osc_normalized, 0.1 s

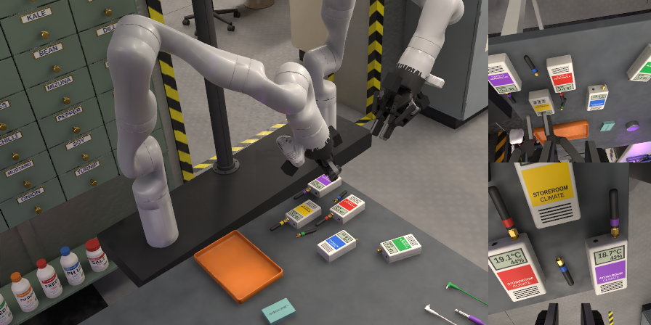R 432 -37 109, -3 39 -92, -96 24 14, 18. L 490 85 197, 0 -67 -74, 98 -15 13, 24. Camera 1182 -837 971, -65 47 -60, 65 76 -10

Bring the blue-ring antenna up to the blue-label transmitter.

[0.008, 0.017, -0.051, -0.020, -0.055, 0.150, 0.58, 0.016, 0.011, 0.019, -0.018, 0.074, 0.079, 0.43]
